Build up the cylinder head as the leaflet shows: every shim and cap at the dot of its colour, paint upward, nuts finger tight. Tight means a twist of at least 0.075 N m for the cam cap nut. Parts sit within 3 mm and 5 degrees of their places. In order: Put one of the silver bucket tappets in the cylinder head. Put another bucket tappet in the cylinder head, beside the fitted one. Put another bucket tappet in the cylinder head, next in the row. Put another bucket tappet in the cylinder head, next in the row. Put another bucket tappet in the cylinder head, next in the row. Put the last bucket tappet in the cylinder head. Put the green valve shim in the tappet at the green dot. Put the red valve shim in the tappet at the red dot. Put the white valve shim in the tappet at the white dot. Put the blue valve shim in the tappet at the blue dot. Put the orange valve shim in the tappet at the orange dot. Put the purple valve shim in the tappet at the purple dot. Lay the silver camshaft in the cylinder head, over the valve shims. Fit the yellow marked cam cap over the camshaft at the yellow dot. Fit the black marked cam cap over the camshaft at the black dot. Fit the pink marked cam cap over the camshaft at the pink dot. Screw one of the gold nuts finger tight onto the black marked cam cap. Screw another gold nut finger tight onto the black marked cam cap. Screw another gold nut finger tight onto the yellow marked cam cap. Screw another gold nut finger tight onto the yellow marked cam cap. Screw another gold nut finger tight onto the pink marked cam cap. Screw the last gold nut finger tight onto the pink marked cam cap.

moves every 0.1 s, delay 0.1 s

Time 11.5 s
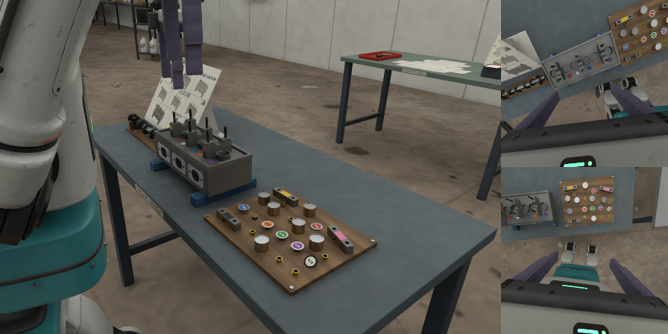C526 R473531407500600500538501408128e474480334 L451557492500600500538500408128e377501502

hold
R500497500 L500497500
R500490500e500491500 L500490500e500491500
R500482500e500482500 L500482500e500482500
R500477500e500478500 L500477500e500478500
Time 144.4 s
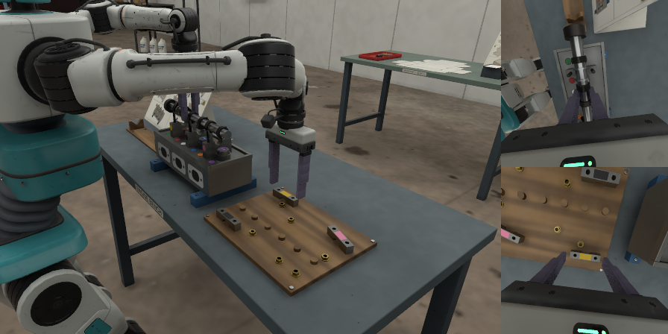C526 R526620463500600500439500579090e507529394 L458590510501600498581500559024e391523547

L500505499
L500505499
L499504499
L499503499
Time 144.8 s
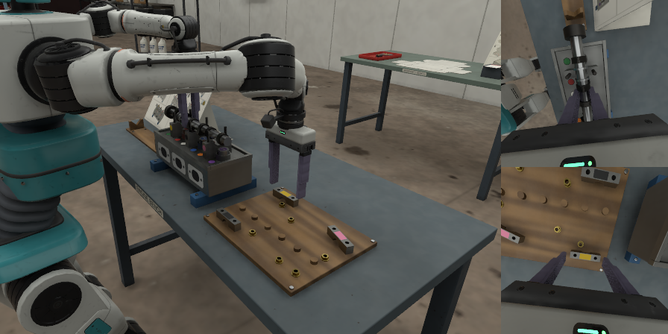C526 R526620463500600500439500579090e507529394 L458594510501600498581500559024e391524547

L500500500
hold
hold
hold
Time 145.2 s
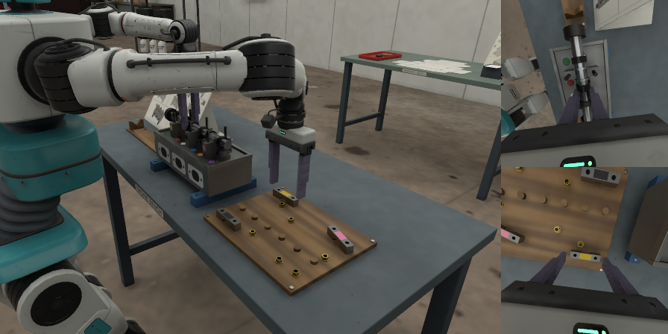C526 R526620463500600500439500579090e507529394 L458595510501600498581500559024e391525547

L500500499500500500524
hold
hold
hold
hold
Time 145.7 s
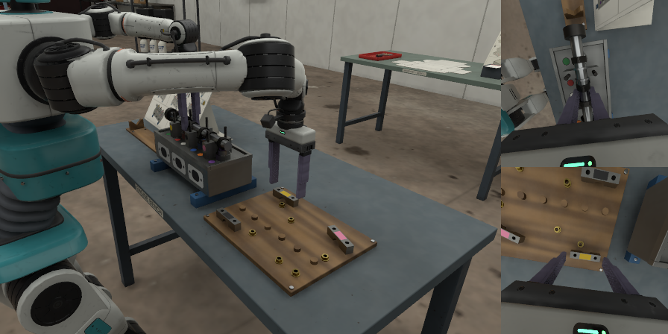C526 R526619463500600500439500579090e507529394 L458595510501600498581500559036e392525547

hold
L499496500
L499487500
L499474501
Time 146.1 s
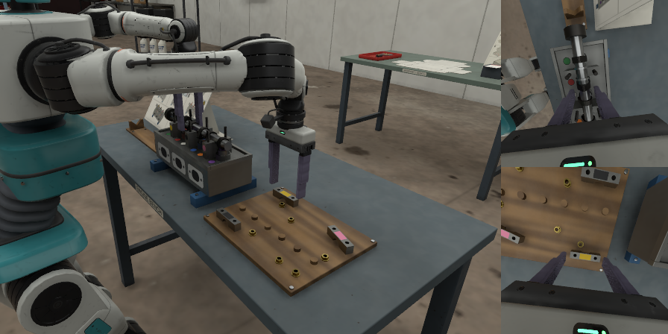C526 R526619463500600500439500579090e507529394 L458592510501600498581500559048e391524547

L499461502
L493459508
L483468518e480483509
L473482528e469490517
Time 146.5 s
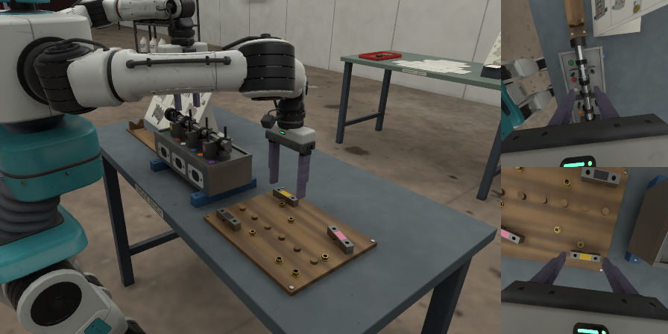C526 R526620462500600500439500579090e507529394 L454577514502600498581500559048e386516548

L466494535e462498521
L463500538
L462501539
L461501539501500501500
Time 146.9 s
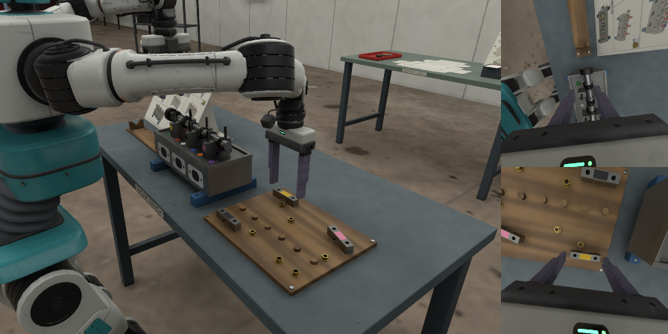C526 R526619463500600500439500579090e507530393 L439575530502600498581499559048e368517557

L462502539
L462502539501500501540
L462501539500500501540
L462501538500500501540
